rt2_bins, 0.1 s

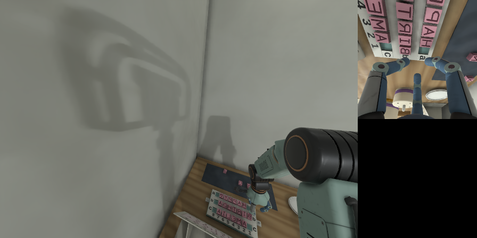R 386 -215 61, -5 -17 -98, 61 -79 10, 38, tips 0 -27 147, 23 13 147, -24 14 146. Base. Camera 65 204 742, 90 -7 -44, -7 -100 0

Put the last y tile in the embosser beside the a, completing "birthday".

0 144 110 126 134 127 147 185 128 128 128 128 128 128 128 128 128 128 128 128
